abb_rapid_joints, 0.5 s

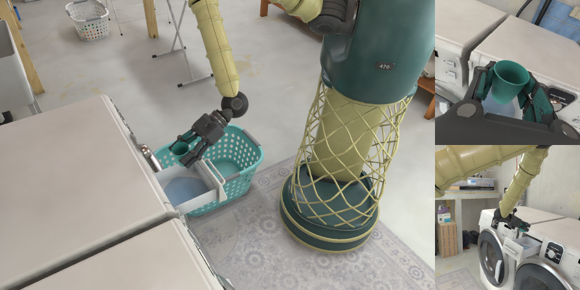R joints 147 54 -3 124 20 64 133, 685 -596 55, 68 -57 -47, -64 -77 1, 52. Torso joints 722. Camera 1396 -271 825, -70 -20 -69, -26 96 -2
MoveAbsJ [146.6,54.1,-3.0,124.1,19.8,63.9,133.3], vmax, fine, tool0;
g_MoveTo 52.2;
Set_torso [721.9];

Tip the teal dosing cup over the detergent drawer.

g_MoveTo 42.3;
